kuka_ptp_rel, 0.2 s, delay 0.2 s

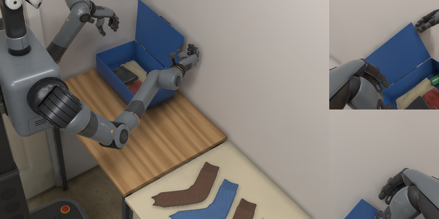R joints 34 3 -27 69 6 -10 104, 751 64 1101, 37 93 -4, 93 -37 -6, 23, tips 17 27 124, 25 66 124, 6 66 124, -14 67 121. L joints 10 13 1 138 5 -102 14, 499 281 1138, 17 1 -99, -98 -10 -17, 34, tips 17 -21 123, 26 -72 125, 6 -72 124, -15 -72 121. Torso joints 762. Base. Camera -219 -1134 2242, 43 57 -70, 84 -54 7

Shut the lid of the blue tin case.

R: PTP_REL {A1 0.37, A2 -2.05, A3 0.97, A4 -1.27, A5 -1.26, A6 0.07, A7 -0.66}
R: GRIP(22.5)
L: GRIP(34.6)
